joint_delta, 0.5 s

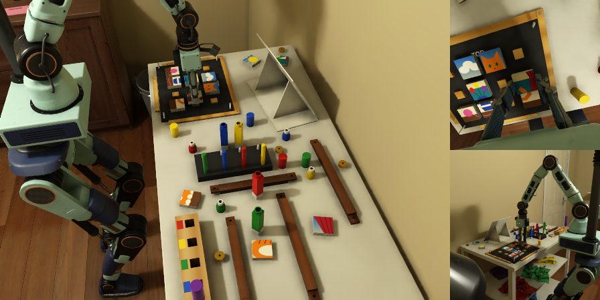R joints -17 30 -4 121 3 29 10, 430 94 858, 0 -1 -100, 0 -100 1, 49. Torso joints 357. Base. Camera 383 -996 1730, 9 68 -73, 98 -17 -4

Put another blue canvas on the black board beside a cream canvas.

R497526499501498471503492 B500500500
